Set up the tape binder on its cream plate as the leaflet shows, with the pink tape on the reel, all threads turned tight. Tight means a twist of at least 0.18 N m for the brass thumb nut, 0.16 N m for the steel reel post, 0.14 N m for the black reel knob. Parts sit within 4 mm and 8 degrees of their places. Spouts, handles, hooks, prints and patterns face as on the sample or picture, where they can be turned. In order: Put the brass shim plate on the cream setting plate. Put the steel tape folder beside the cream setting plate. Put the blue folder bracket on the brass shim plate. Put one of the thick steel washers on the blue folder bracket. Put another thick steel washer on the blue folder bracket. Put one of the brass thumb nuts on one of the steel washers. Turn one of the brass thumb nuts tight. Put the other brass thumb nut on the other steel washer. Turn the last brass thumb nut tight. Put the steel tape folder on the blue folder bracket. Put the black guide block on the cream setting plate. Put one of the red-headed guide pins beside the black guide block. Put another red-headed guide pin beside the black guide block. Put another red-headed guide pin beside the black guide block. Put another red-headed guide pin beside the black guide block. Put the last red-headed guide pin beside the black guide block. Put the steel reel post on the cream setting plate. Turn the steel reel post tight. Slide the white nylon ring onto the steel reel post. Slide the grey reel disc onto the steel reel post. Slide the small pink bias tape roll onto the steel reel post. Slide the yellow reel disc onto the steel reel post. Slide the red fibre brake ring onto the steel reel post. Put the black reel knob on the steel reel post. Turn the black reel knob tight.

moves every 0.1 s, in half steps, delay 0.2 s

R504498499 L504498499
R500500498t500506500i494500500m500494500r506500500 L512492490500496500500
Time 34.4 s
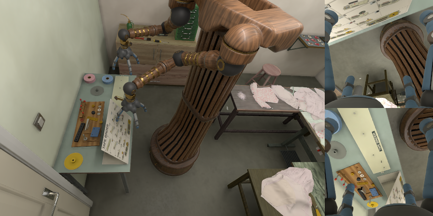C552 R446752552500600500544500410195t500390679i609500679m500609679r391500679e529694613 L468771436500600500456500590195t500610679i610500679m500390679r390500679e549686500

R497504495500502500500t500512500i489500500m500489500r511500500 L526484473500488500500
R493506493t500511500i489500500m500489500r511500500 L541476455500484500500
R491508491500502500500t500509500i489500500m500489500r511500500 L551468443500484500500
R489510490500504502500t500506500i489500500m500489500r511500500 L560462434500484500500
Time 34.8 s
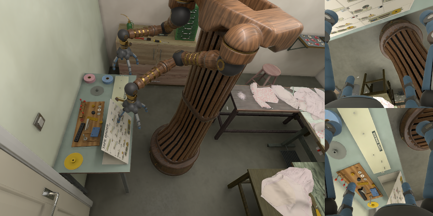C552 R445753551501600500544500410182t500399679i601500679m500601679r399500679e528694613 L471769433500600500450500587195t500610679i610500679m500390679r390500679e549686501

R489514490t500505500i489500500m500489500r511500500 L567460429500484500500
R489516490500502500500t500505500i489500500m500489500r511500500 L569458425500484500500
R489514490t500507500i489500500m500489500r511500500 L569460423500482498500
R489514492502502500500t500508500i489500500m500489500r511500500 L569460425500482498500
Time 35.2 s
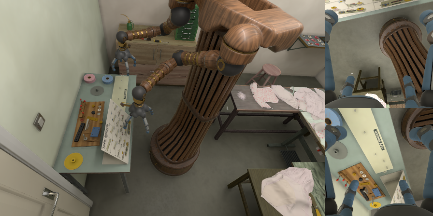C552 R442755550500600500542500409163t500407679i590500679m500590679r410500679e526696611 L482761420499600500442500581195t500610679i610500679m500390679r390500679e548685500

R489516492502504502500t500508500i489500500m500489500r511500500 L569460425500484498500
R489516490t500508500i489500500m500489500r511500500 L571460425500484498500
R489516490500502500500t500509500i489500500m500489500r511500500 L571460425498484498500e439476475
R489516492500502500500t500509500i488500500m500488500r512500500 L571460425498484498500e432472470
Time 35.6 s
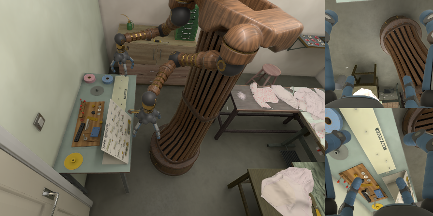C552 R438760548500600500540500408139t500417679i575500679m500575679r425500679e523698609 L499751401499600501430499572195t500610679i610500679m500390679r390500679e542686496

R489516492500502502500t500509500i488500500m500488500r512500500 L571460425500482498500e433486456
R491516493500502502500t500509500i488500500m500488500r512500500 L573460426500482498500e423476447
R491516491500504500500t500511500i487500500m500487500r513500500 L573462425500484500500e405452440
R491516491t500512500i487500500m500487500r513500500 L575462426498484500500e411458429
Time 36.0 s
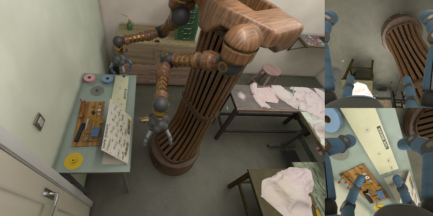C552 R435764546500600500539500408114t500428679i562500679m500562679r438500679e520700607 L514742385500600501422499562195t500610679i610500679m500390679r390500679e528683488

R491516493500502502500t500512500i487500500m500487500r513500500 L575462428498482498500
R491516493500502502500t500513500i487500500m500487500r513500500 L575462428500482498500
R491516493t500513500i487500500m500487500r513500500 L577462428500484498500
R491516493500502500500t500513499i494500499m500494499r506500499 L577464428498484498500
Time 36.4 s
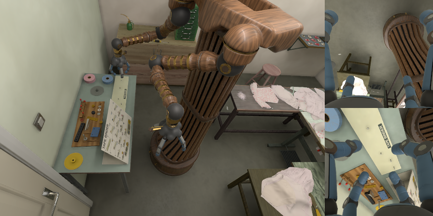C552 R432768545500600500537500407085t500442679i547500679m500547679r453500679e518702605 L530734369499600500414499551195t500610679i610500679m500390679r390500679e509676471

R491518493500504500500t500513499i493500499m500493499r507500499 L577464428498484500500
R491518493t500513500 L577464430500484500500
R491516493502502502500t500503499i493500498m500493498r507500498 L579464430500482500500
R493516493502502502500t500511495i478500491m500478491r522500491 L578466432500482500500
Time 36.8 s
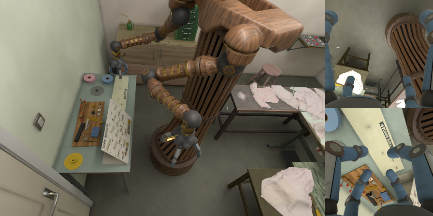C552 R430772543500600500535500406061t500457679i537500679m500537679r463500679e516703602 L545726355500600500409500542195t500610679i610500679m500390679r390500679e499680443

R493516493500502500500t500503500i500500501m500500501r500500501 L578468434500484498500e494494368
R493516495500504500500t500509497i492500496m500491496r509500496 L576468434498484498500e484450369
R491518493t500495503i511500505m500511505r489500505 L576466436498484500500e472406367
R491518493500502502500t500498502 L578466436498484500500e477380363
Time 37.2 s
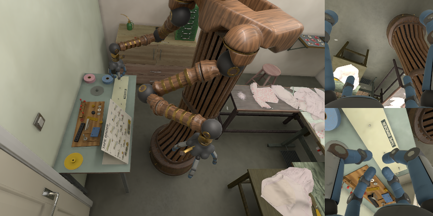C552 R428776542500600500533500406036t500468676i523500674m500523674r477500674e514705600 L561719340500600501405499530195t500610679i610500679m500390679r390500679e496681411

R493518493500502500500 L580466435498484498500e493372366
R493516493500504500500 L582466435500484498500e510374370
R493516493i501500500 L584466435500484498500e531410383
R493516493500502502500 L586468435498484498500e547456398
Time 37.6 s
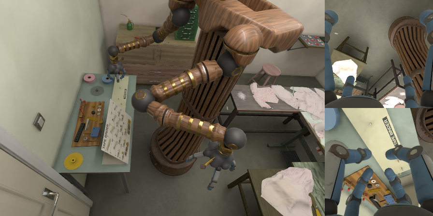C552 R425781540500600500531500405048t500466679i533500679m500533679r467500679e512706598 L580710324499600501401499516195t500610679i610500679m500390679r390500679e492657378

R491518495 L586468437498484498500e556480407
R491518495500502500500 L581470443498482498500e556480417
R493516495500504500500 L574474450498482498500
R495512495 L560478460498484500500
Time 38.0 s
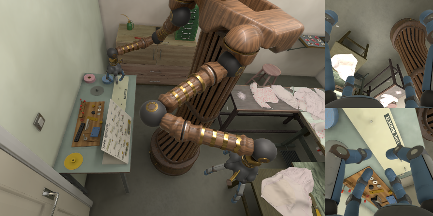C552 R422785539500600500530500404048t500466679i533500679m500534679r466500679e511708595 L599703310499600501400499503195t500610679i610500679m500390679r390500679e503643352

R496510499502502502500 L547482470498484500500
R498506502 L533488482498488498500
L515496494500494498500
hold
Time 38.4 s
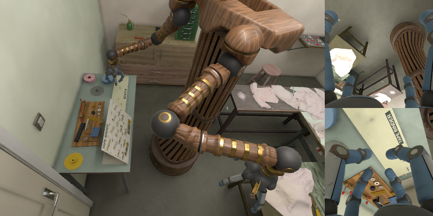C552 R421788538500600501527501404048t500466679i533500679m500534679r466500679e509709594 L611699301499600500400499491195t500610679i610500679m500390679r390500679e515639338

L500498502498500500500
hold
hold
R504498501 L504500501
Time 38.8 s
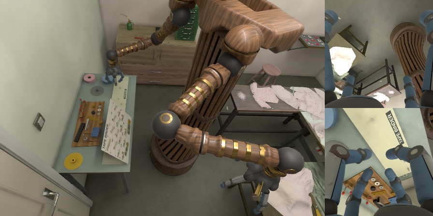C552 R421788538500600501527501404048t500466679i533500679m500534679r466500679e509709593 L612698301500600500401500489195t500610679i610500679m500390679r390500679e516639337

R506498501 L506500501
hold
hold
hold
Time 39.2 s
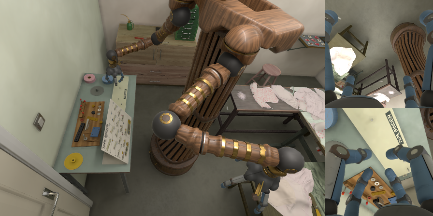C552 R421788538499600501528501404048t500466679i533500679m500534679r466500679e509709593 L612698301500600500401500489195t500610679i610500679m500390679r390500679e516639337

B502500502
B508500509
B518499519
R498498498 B528499530
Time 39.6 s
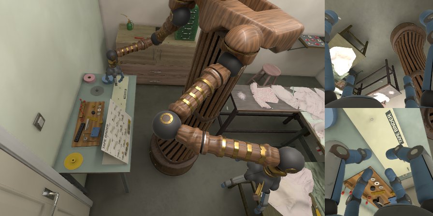C552 R420788537499600500528501404048t500466679i534500679m500534679r466500679e509709593 L612698301500600500401500489195t500610679i610500679m500390679r390500679e516639336

B535499538
R497502495 B540499543
B543499546
L506500502 B544500548
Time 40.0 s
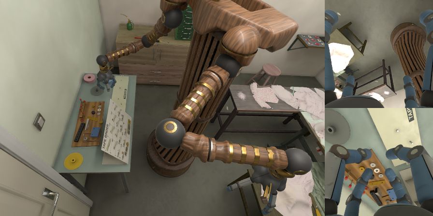C552 R404788515499600500537500407048t500466679i534500679m500534679r466500679e489709581 L618698299500600500402500479195t500610679i610500679m500390679r390500679e518639327

B541500546
B537500541
B530499533
B522499525
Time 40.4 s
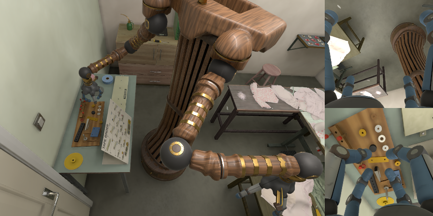C552 R383788480500600501550501414048t500466679i534500679m500534679r466500679e459709558 L626698297500600500406500465195t500610679i610500679m500390679r390500679e524639310

B513500515
hold
hold
hold
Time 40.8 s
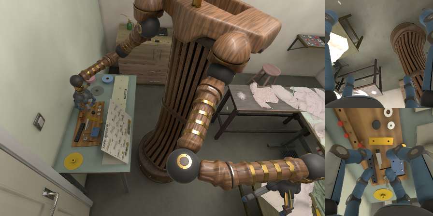C552 R376788463500600501556501417048t500466679i534500679m500534679r466500679e444709544 L631698296500600500409500459195t500610679i610500679m500390679r390500679e529639301

hold
hold
hold
hold
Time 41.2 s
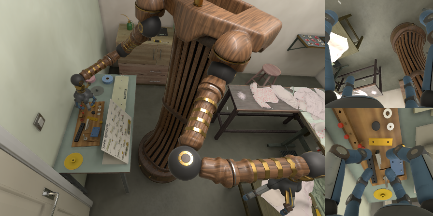C552 R377788464499600500556501417048t500466679i534500679m500534679r466500679e444709544 L632698297500600500409500459195t500610679i610500679m500390679r390500679e529639301

hold
hold
R503498504 L505500504
R502506501e495508496 L503506504e494508504
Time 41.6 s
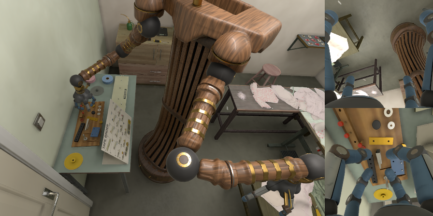C552 R377788463499600500556501417048t500466679i534500679m500534679r466500679e444709543 L631698296500600500409500459195t500610679i610500679m500390679r390500679e529639301

R502522501e495522496 L500520500e494524504
R500536500e495536496 L500538500e494538504
R500546500e498544495 L500548500e496546503
R502550501e498544495 L502550501e496548503
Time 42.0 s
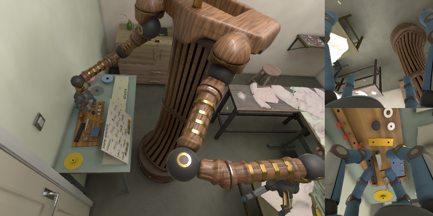C552 R377792464499600500556501417048t500466679i534500679m500534679r466500679e444711543 L631702296500600500409500459195t500610679i610500679m500390679r390500679e529642301

R504542502e497542496 L504542502e496542503
R503538504e497540496 L503540504e496540503
R501534503e496538498 L503534504e495538502
R502522501e494534499 L501522503e496530500
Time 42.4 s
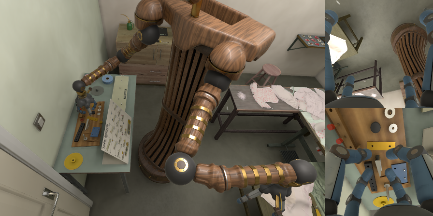C552 R377801463500600501556501417048t500466679i534500679m500534679r466500679e444720543 L631711296500600500409500459195t500610679i610500679m500390679r390500679e529651301

L502506501
hold
R501498503
hold
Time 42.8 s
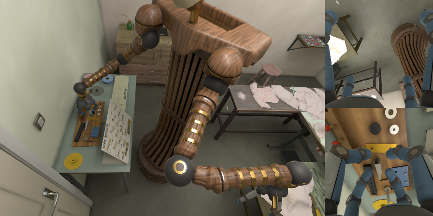C552 R377806463499600500556501417048t500466679i534500679m500534679r466500679e444727544 L631716296500600500409500459195t500610679i610500679m500390679r390500679e529657301

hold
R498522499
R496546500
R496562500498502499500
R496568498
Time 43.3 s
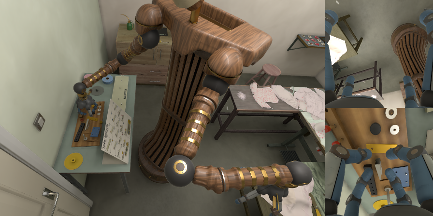C552 R376808463499600500556501417048t500466679i534500679m500534679r466500679e444727543 L631716296500600500409500459195t500610679i610500679m500390679r390500679e529657301

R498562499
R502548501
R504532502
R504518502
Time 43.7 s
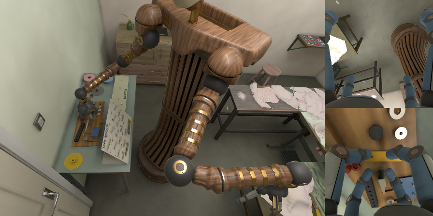C552 R375822463500600500555500416048t500466679i534500679m500534679r466500679e444730539 L631716296500600500409500459195t500610679i610500679m500390679r390500679e529657301

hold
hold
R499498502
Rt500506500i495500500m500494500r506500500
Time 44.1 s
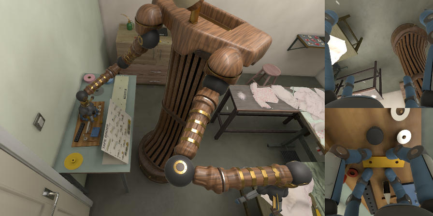C552 R376827463500600500555500416048t500466679i534500679m500534679r466500679e445731537 L631716296500600500409500459195t500610679i610500679m500390679r390500679e529657301

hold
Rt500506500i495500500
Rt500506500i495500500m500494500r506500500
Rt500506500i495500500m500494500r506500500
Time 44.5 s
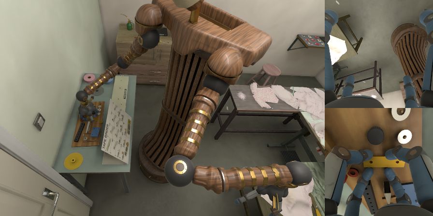C552 R375827463500600500555500416041t500470679i531500679m500530679r470500679e445731537 L631716296500600500409500459195t500610679i610500679m500390679r390500679e529657301

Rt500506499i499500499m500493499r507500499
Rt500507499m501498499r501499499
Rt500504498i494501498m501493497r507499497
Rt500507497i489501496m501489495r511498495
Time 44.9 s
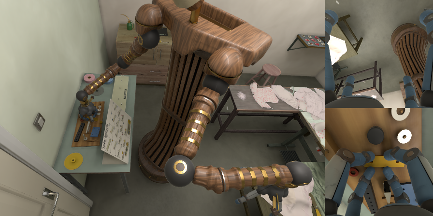C552 R375827463500600500555500416033t500475680i529499680m499527680r473501681e445731537 L631716296500600500409500459195t500610679i610500679m500390679r390500679e529657301

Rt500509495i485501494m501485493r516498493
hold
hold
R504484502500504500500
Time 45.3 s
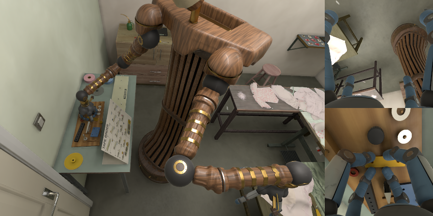C552 R375827463500600500555500416030t500476680i527497679m498525680r474503680e445731537 L631716296500600500409500459195t500610679i610500679m500390679r390500679e529657301

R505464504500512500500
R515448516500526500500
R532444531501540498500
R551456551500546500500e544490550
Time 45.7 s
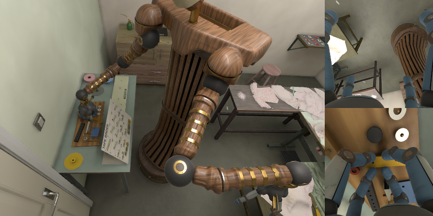C552 R375823463500600500551500414027t500477679i526496679m497524679r475505680e446731539 L631716296500600500409500459195t500610679i610500679m500390679r390500679e529657301

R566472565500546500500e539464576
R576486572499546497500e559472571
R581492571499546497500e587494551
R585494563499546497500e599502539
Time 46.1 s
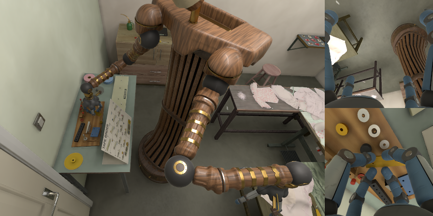C552 R385814473499600500521500402027t500477679i526496679m497524679r475505680e456728550 L631716296500600500409500459195t500610679i610500679m500390679r390500679e529657301

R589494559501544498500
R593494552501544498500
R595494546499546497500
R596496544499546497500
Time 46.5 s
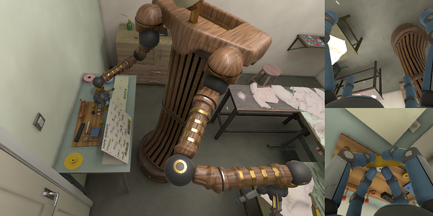C552 R404812488499600499486499401027t500477679i526496679m497524679r475505680e478727561 L631716297500600500409500459195t500610679i610500679m500390679r390500679e528657301

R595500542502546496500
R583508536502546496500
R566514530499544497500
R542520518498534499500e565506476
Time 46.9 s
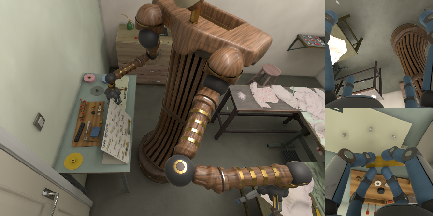C552 R425812497499600500452499412027t500477679i526496679m497524679r475505680e503724565 L631716296500600500409500459195t500610679i610500679m500390679r390500679e528657301

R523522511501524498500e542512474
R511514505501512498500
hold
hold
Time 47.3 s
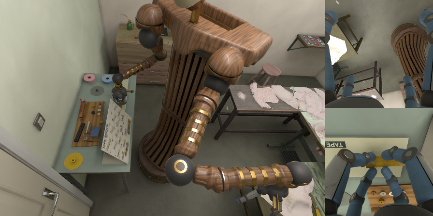C552 R435816501499600500430499428027t500477679i526496679m497524679r475505680e519725561 L631716296500600500409500459195t500610679i610500679m500390679r390500679e528657301

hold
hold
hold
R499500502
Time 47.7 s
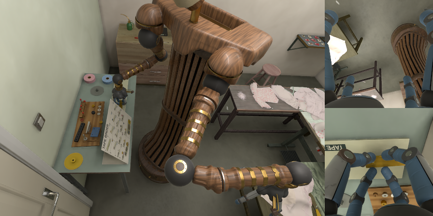C552 R435816501500600500429500429027t500477679i526496679m497524679r475505680e519725560 L631716296500600500409500459195t500610679i610500679m500390679r390500679e528657301

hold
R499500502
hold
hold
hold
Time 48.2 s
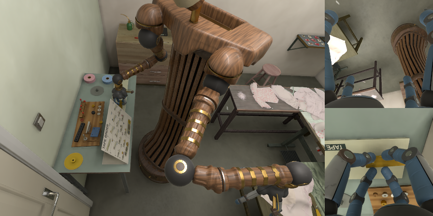C552 R435816501500600500430500429027t500477679i526496679m497524679r475505680e519725560 L631716296500600500409500459195t500610679i610500679m500390679r390500679e528657301

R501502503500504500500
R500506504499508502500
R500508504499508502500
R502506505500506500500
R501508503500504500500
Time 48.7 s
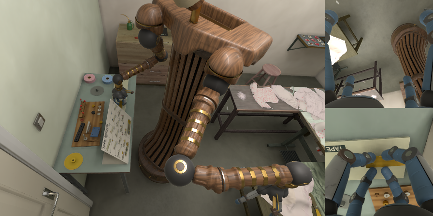C552 R435817502499600500427499432027t500477679i526496679m497524679r475505680e520725559 L631716296500600500409500459195t500610679i610500679m500390679r390500679e528657301

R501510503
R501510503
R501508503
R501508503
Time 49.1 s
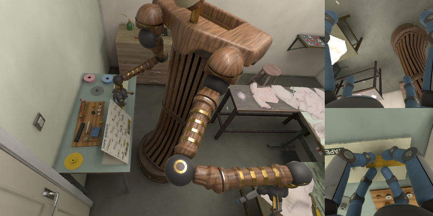C552 R435819502499600500425499434027t500477679i526496679m497524679r475505680e520726558 L631716296500600500409500459195t500610679i610500679m500390679r390500679e528657301

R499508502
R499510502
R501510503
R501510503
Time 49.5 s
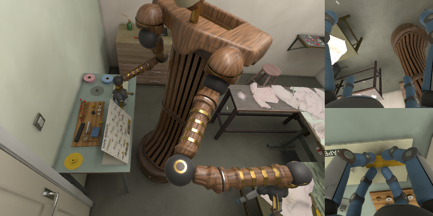C552 R435822502499600500425499434027t500477679i526495679m497524679r475505680e520726558 L631716296500600500409500459195t500610679i610500679m500390679r390500679e528657301

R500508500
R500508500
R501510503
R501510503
